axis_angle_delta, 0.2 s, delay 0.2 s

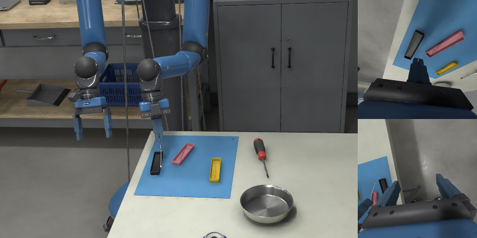R 580 -76 124, 42 12 -90, 0 -99 -13, 94. L 532 130 95, 35 14 -92, -36 93 1, 2. Base. Camera 2025 576 1019, -85 -21 -48, -20 98 -8

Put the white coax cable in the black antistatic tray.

right position: 0.0 0.0 0.0
left position: -1.5 -1.5 -1.0; rotation: -0.07 0.02 -1.00 6.7; gripper: 0.0
base: 0.0 0.0 0.0
